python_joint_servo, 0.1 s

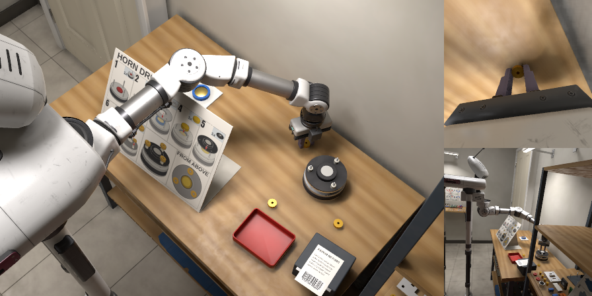R joints -8 93 116 63 75 69 -114, 840 -222 817, 0 1 -100, 89 -46 0, 24. Torso joints 675. Base. Camera 62 -655 2195, 36 37 -85, 70 -72 -1
arm.servo_j([-0.142, 1.626, 2.017, 1.100, 1.315, 1.210, -1.994])
arm.gripper.move(0.024)
torso.move(0.675)
base.move(0.000, 0.000, 0.000)

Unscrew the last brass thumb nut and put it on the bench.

arm.servo_j([-0.142, 1.627, 2.016, 1.099, 1.314, 1.212, -1.992])
arm.gripper.move(0.036)
